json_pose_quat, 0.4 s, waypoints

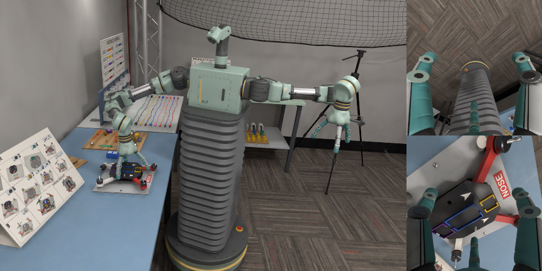R 427 -288 62, -6 10 -99, 65 76 3, 142, tips 0 -81 147, 71 41 147, -71 42 147. L 206 578 304, 0 0 -100, 99 15 0, 142, tips 0 82 147, 71 -41 147, -71 -41 147. Base. Camera 1484 421 810, -87 -29 -41, -34 94 6
{"right": {"position": [0.427, -0.288, 0.062], "rotation": [0.046, -0.345, -0.937, -0.035], "gripper": 0.142, "thumb": [0.000, -0.081, 0.147], "index": [0.071, 0.041, 0.147], "middle": [-0.071, 0.042, 0.147]}, "left": {"position": [0.206, 0.578, 0.304], "rotation": [0.000, -0.652, -0.759, 0.000], "gripper": 0.142, "thumb": [0.000, 0.082, 0.147], "index": [0.071, -0.041, 0.147], "middle": [-0.071, -0.041, 0.147]}, "base": [0.000, 0.000, 0.000]}

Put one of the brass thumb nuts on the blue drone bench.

{"right": {"position": [0.425, -0.289, 0.068], "rotation": [0.045, -0.341, -0.938, -0.034], "gripper": 0.138, "thumb": [0.000, -0.074, 0.147], "index": [0.065, 0.037, 0.147], "middle": [-0.065, 0.037, 0.147]}, "left": {"position": [0.204, 0.579, 0.304], "rotation": [0.000, -0.651, -0.759, 0.000]}, "base": [0.000, 0.000, 0.001]}
